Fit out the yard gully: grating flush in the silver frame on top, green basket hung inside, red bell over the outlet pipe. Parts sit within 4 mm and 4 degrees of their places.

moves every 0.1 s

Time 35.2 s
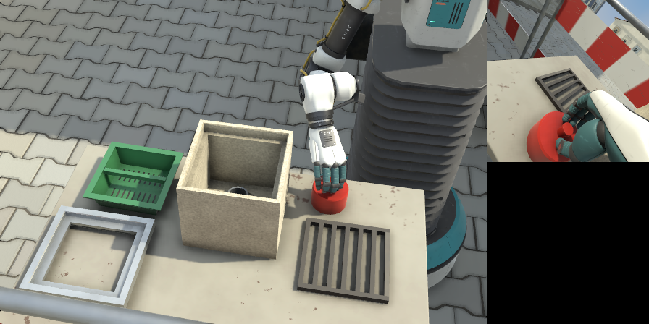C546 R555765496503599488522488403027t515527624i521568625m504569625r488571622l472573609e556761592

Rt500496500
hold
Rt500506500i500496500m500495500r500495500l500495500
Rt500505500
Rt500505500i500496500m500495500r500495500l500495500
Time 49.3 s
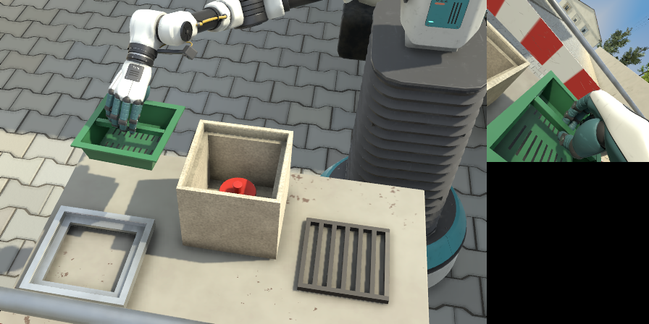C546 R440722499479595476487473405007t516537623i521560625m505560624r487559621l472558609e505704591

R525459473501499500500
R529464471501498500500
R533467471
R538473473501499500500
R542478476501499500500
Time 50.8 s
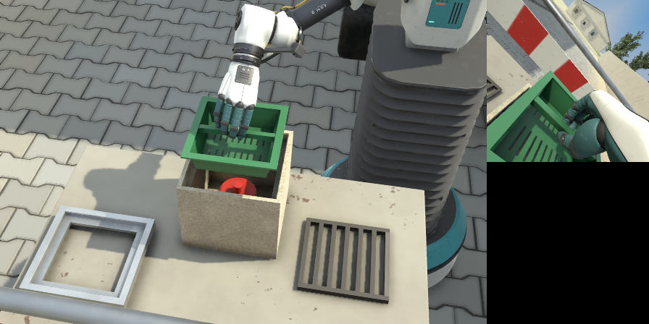C546 R499713484481596479492477403007t516537623i521560625m504560625r487559621l472558609e514722579

R503506502
hold
hold
Rt499517493r501500500
hold
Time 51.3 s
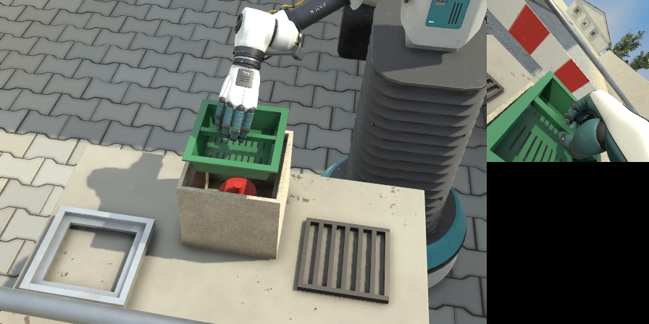C546 R499715484481596479492477403007t516537623i521560625m504560625r488560621l472558609e514722581

hold
hold
R500498500
hold
hold
R502497501
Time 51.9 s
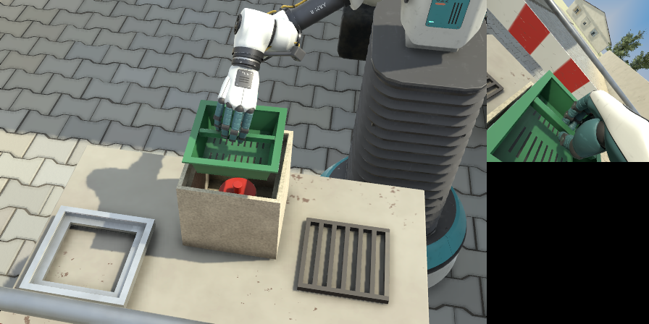C546 R499715484481596479492477403007t516537623i521560625m504560625r488560621l472558609e514722580

hold
R502501501
R502508501500501500500
R502517502500502500500
R502526502500502500500
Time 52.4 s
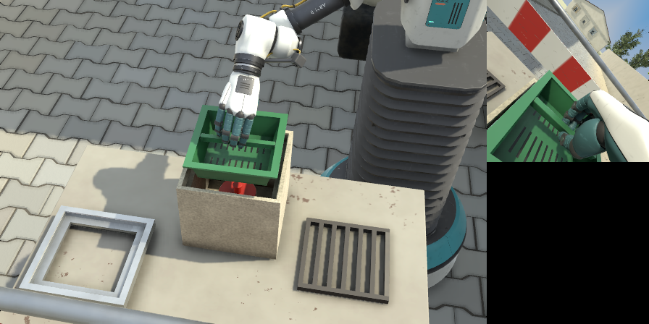C546 R499720484481596480491478403007t516537623i521560625m504560625r488560621l472558609e514724583

R502530502500502500500
R502530501
R501524501
R501519501
R501513501
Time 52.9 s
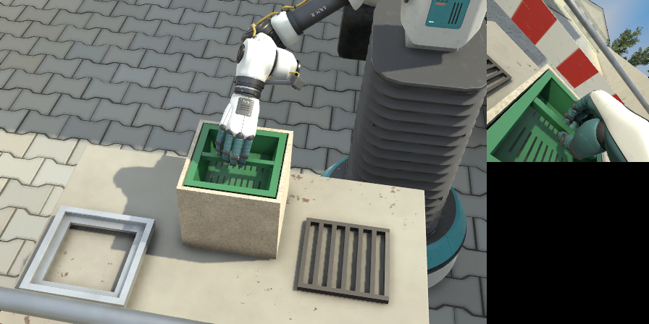C546 R499734484481596480489478403007t515537623i521560625m504560625r488560621l472558609e516729589

R502510500
R502507500
R502505501
R501503501t501517493m500495498
R501501501
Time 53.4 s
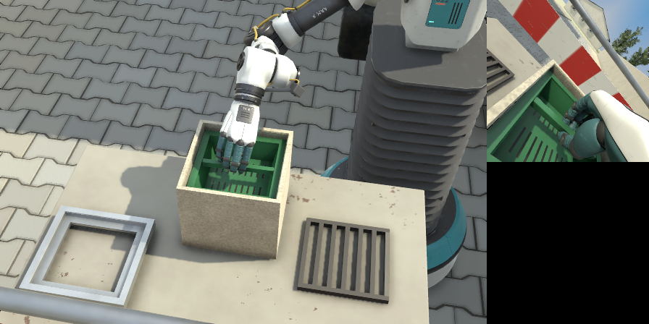C546 R499739484481596480489478403007t516537623i521560625m504560625r488560621l472558609e518731590

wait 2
Rt500509497i500495498m500498499r499500500
Rt500499500i500499500m500499500r500499500
R502497501t500498500i500502500m500502500r500502500l500502500
R502496501t500496500i500504500m500504500r501505500l500505500
R501494501t500489500i500511500m500510500r500510500l500513500
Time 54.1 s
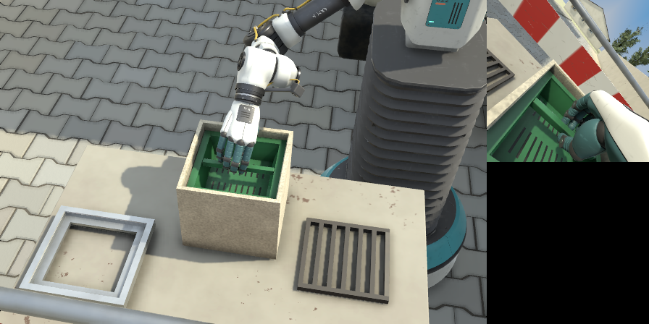C546 R500739484481596480489478403014t516534624i521563625m504563625r488563621l472561609e518731590

R501490501t500476500i500523500m500517500r500519500l499520501
R501481501t500474500i500523500m500521500r500523500l500524500
R501474500t499481500m500517500r500518500l500519499
R501473500m500511500l501511498
R502474500
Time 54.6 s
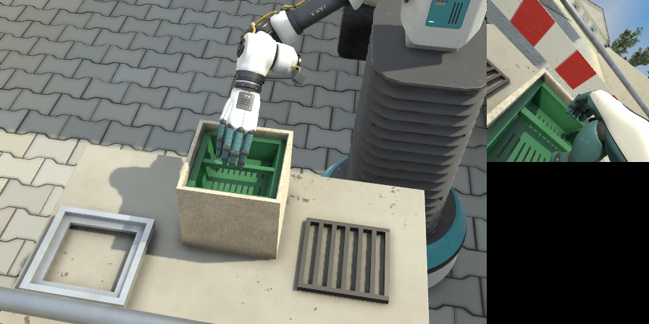C546 R500729484481596480489478403066t515506624i521587625m504587625r488588621l472589609e516727588

R501468501
R501461501l501500500
R501460501l501499501
R502467500
R502484500l500501500
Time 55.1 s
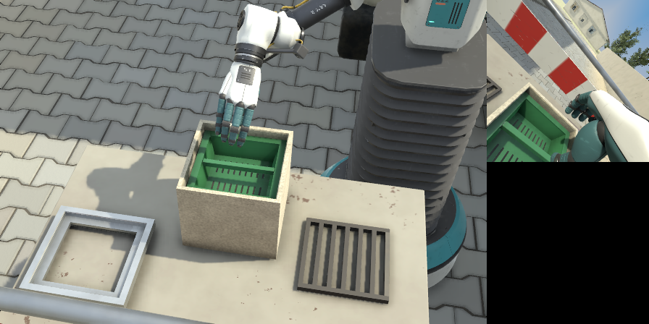C546 R500712484481596480489477403067t515506624i521587625m504588625r488589621l473589609e514723579

R501500500
R501504501
hold
hold
hold
B501498501
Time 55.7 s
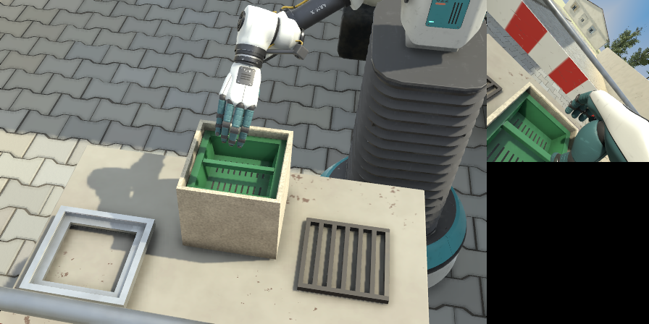C546 R500714484481596480489478403067t515506624i521587625m504588625r488589621l473591609e514723580

B502491504
B505480508
B507469512
B510460516
B512453519
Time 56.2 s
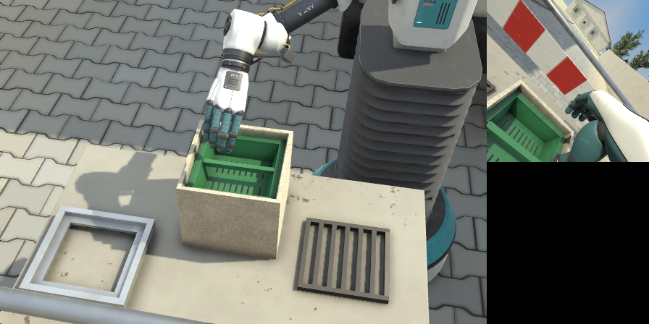C546 R493713480481596479492478403067t515506624i521587625m504588625r488589621l473591609e503722575

B514447521
B515442523
B516440525
B516441524
B515441524
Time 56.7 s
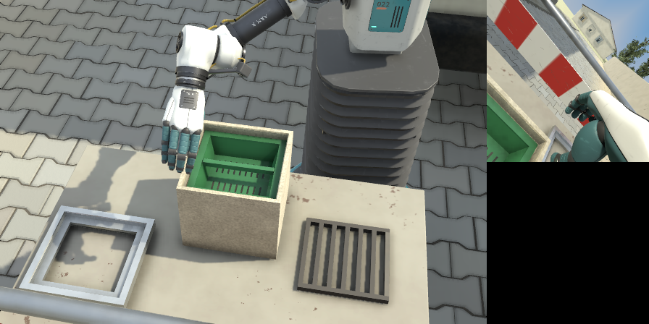C546 R471714464483596478501478403067t515506624i521587625m504588625r488589621l473591609e475723561

B514444522
B513450521
B511457517
B509466514
B506475510
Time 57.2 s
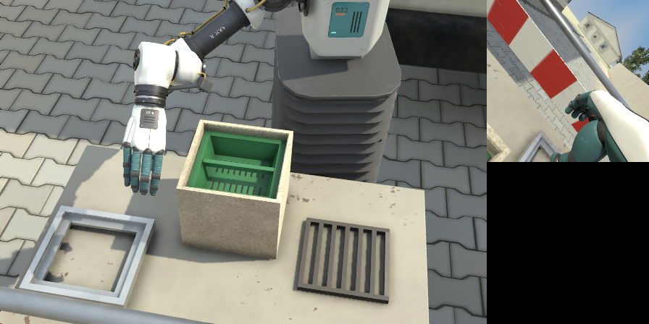C546 R455714451485596477507478403067t515506624i521587625m504588625r488589621l473591609e453723547

B504486506
hold
hold
hold
hold
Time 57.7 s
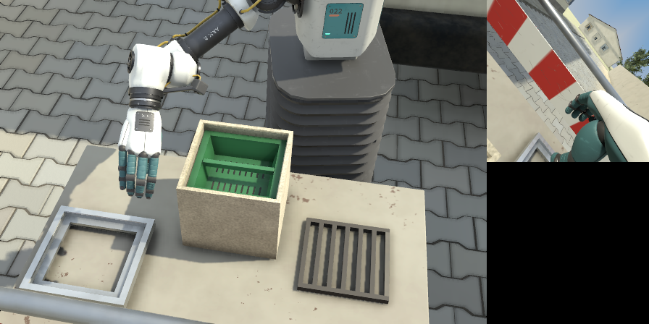C546 R455713449485596476509477403067t515506624i521587625m504588625r488589621l473591609e450723545

hold
hold
hold
hold
R498503501
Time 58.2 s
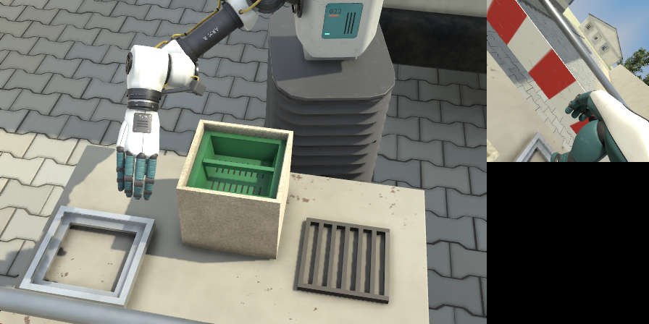C546 R454714449485596477508478403067t515506624i521587625m504588625r488589621l473591609e449723545

R492510500499501499500
R483520500497503499500
R477529499496504499500
R473535499496505500500
R472537499496505500500
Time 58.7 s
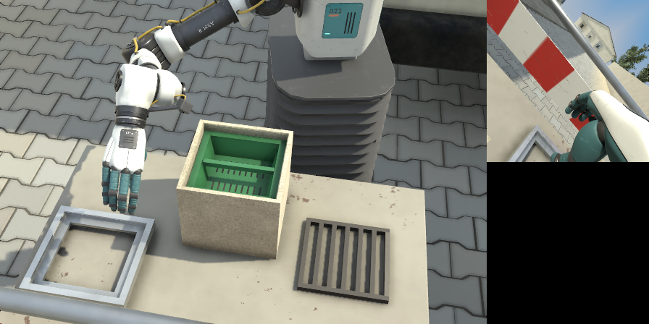C546 R444726448485595473503473404067t515506624i521588625m504588625r488589621l473591609e442718558

R472539499496505500500
R472539498497505500500
R472539498499505499500
R472538498500505497500
R473538498501505495500
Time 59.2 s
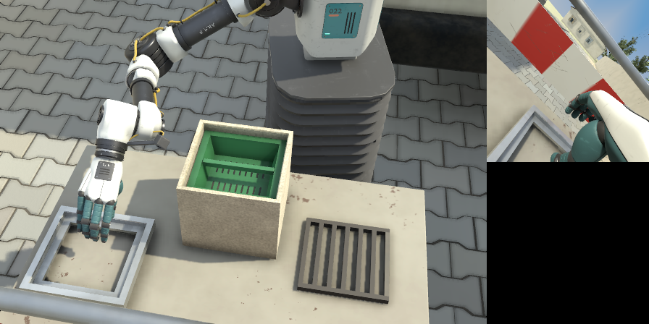C546 R430745447484594471495470405067t515506624i521588625m504588625r488589621l473591609e444723563

R473538498502505493500
R476536499502504492500
R481531499502504493500
R489521500501503495500
R495513501
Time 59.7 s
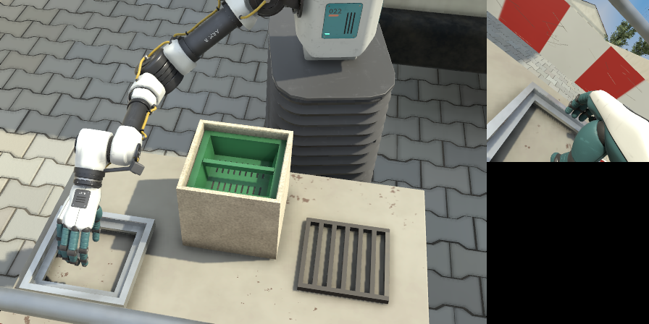C546 R418765446494597476484475405067t515506624i521588625m504588625r488589621l473591609e450730557

R498505501500501499500
R500500501
hold
hold
Rt500498501i500503500
Rt500489500i500514497m500508499r500503500l500501500
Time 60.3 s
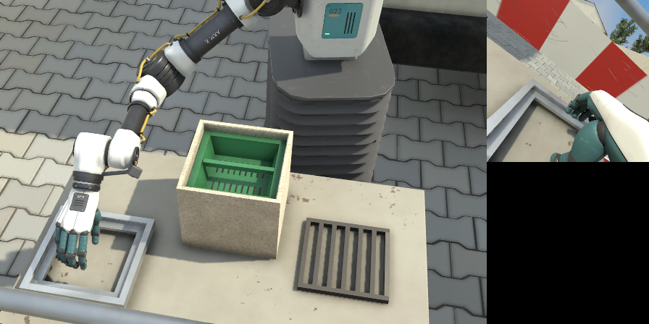C546 R417768446496597476482475405069t515504624i521589625m504588625r488589621l473591609e451731556

Rt501474495i500528491m500517497r499514497l499508497
Rt501468488i500535485m500534488r500525493l498520489
Rt501470483m500533485r500534486l497528482
Rt498483487i500516490l498525480
Rt500492493m500511493
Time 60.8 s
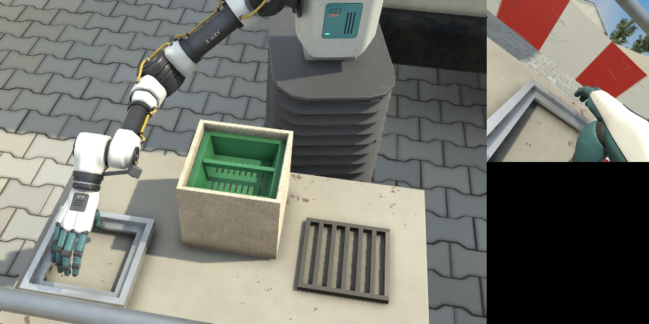C546 R417767446496597476482475405096t515466608i521628609m504628610r488625608l470618591e451731556

Rt500497497m500504497r500508495
Rl499504495
Ri501495505m500495506r498495506l498492508
Rm500492506r498495506l499492508
Ri501495505m499489506r499495506l499492508
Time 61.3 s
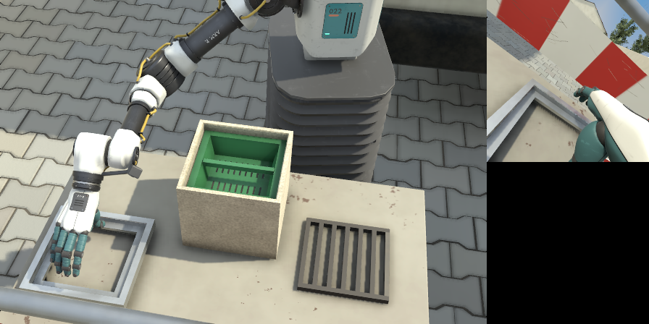C546 R417767446495597476482475405096t515464607i522626611m504626613r486626610l469615594e451731556

Ri500495505m498491506r500495505l501492506
Ri500495504m498485504r501493505l502492506
Ri500494504m500485503r501492506
Ri500494504m502485503r501493504l502494504
Ri500494504m502485501r500495503l501494504
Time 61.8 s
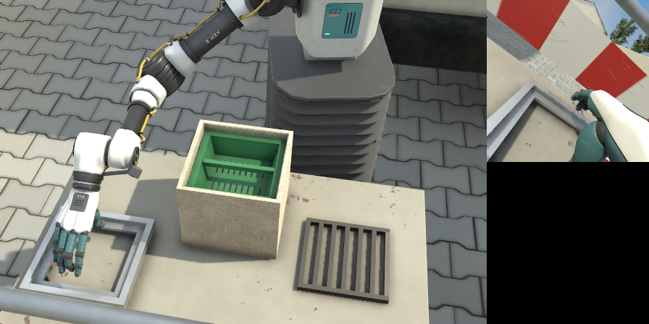C546 R417767446495597476482475405096t515464607i522619617m503605619r487617618l471605602e451731556

Ri500494504m501485501l501495503
Rm500485500
Ri500499501m500486499
Ri500501500m500486498
Rm501486497
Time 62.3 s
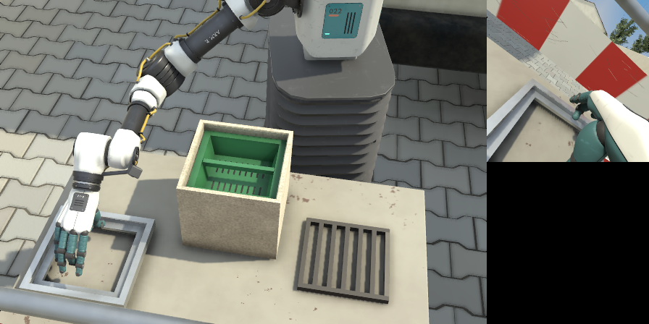C546 R417767446495597476482475405096t515463606i522614621m504582619r487614619l472600605e451731556

R501506502m501487496
R501521503m500487495
R501528504m500488494
R501522504m500488494
R501512505m500489493
